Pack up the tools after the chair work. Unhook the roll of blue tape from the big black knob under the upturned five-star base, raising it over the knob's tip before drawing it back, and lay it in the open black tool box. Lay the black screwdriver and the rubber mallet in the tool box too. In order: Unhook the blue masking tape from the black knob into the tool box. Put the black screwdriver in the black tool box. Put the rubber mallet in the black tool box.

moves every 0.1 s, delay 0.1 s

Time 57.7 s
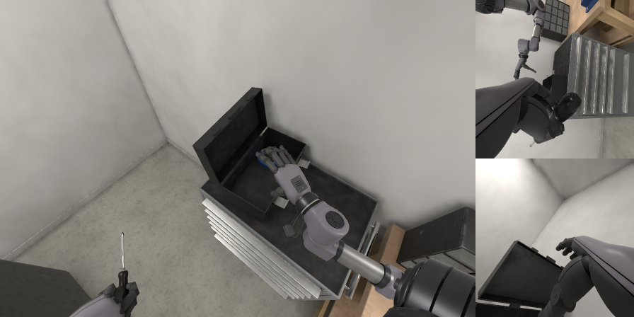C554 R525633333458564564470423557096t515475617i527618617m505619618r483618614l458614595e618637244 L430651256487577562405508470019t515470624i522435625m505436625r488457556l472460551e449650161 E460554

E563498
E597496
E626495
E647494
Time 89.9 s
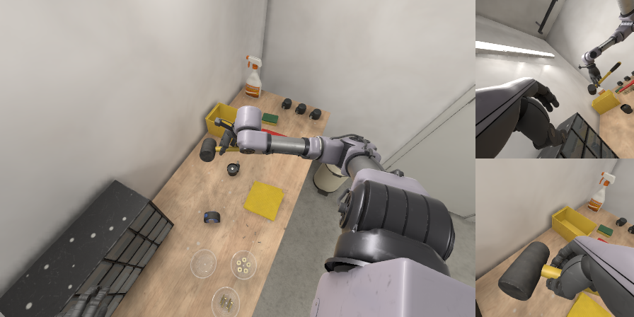C556 R485655362458584464498539592009t515535623i522563625m505556624r488543556l472540550e585620334 L427635246497564577486576436043t515482624i523424625m505424625r489460566l473462559e485652152 E437557

R470455458495475510500
R472454457495475511500
R475454458496476512500
R477456459496477513500
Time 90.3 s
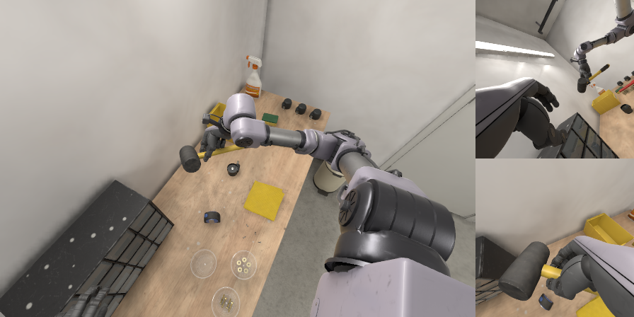C556 R474637343465576445463542583009t515535623i522563625m505556624r488543556l472540550e578619337 L427635246497564577486576436043t515482624i523424625m505424625r489460566l473462559e485652152 E437557

R482464468497482511500
R488475478498488508500
R493486489499493505500
R497494497
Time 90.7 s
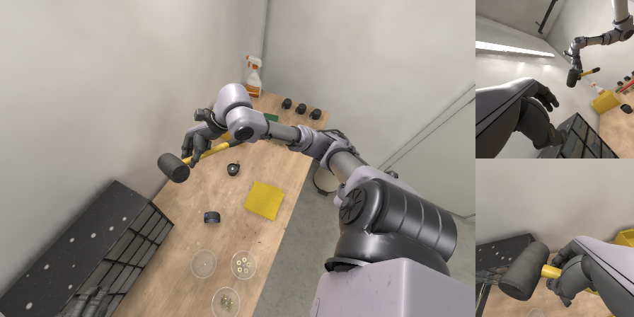C556 R467623329471569434437538568009t515535623i522563625m505556624r488543556l472540550e570620339 L427635246497564577486576436043t515482624i523424625m505424625r489460566l473462559e485652152 E437557

R499498501
hold
hold
hold
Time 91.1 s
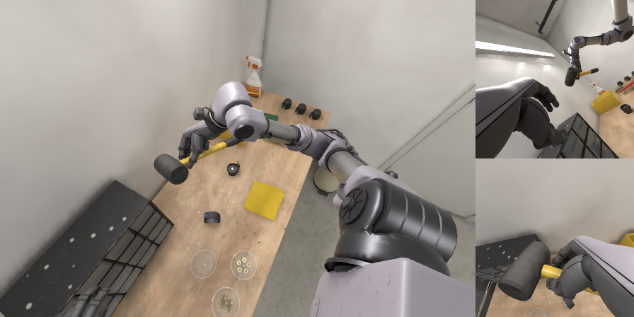C556 R466621328471569433435537566009t515535623i522563625m505556624r488543556l472540550e570620339 L427635246497564577486576436043t515482624i523424625m505424625r489460566l473462559e485652152 E437557

R499500500
hold
hold
hold
R493499498501500503500
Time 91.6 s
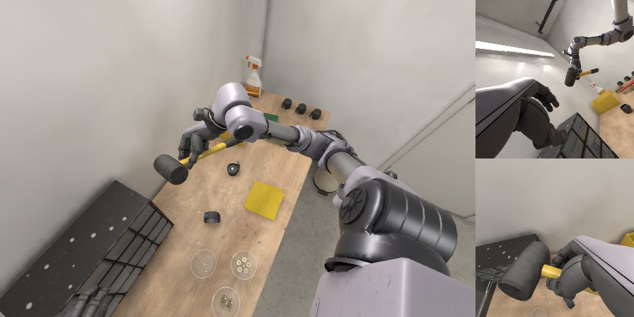C556 R466622328471568433435537566009t515535623i522563625m505556624r488543556l472540550e569621338 L427635246497564577486576436043t515482624i523424625m505424625r489460566l473462559e485652152 E437557

R485499495502499506500
R475498489504498509500
R468496484505498512500t505525490i498479492m500491496
R464494477505498513500
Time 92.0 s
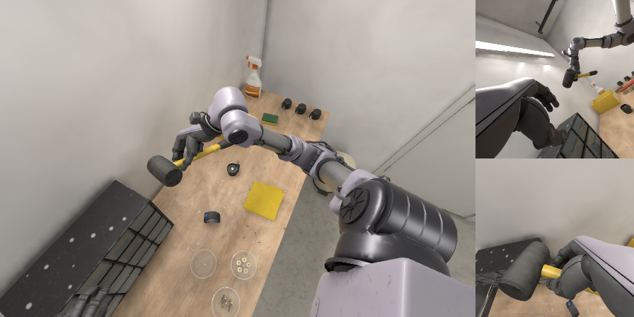C556 R460622326467568435431530566009t515535623i522563625m505556624r488543556l472540550e560631331 L427635246497564577486576436043t515482624i523424625m505424625r489460566l473462559e485652152 E437557

R462492472505498512500
R464490468504498510500
R467488465502499508500
R476489470501499506500
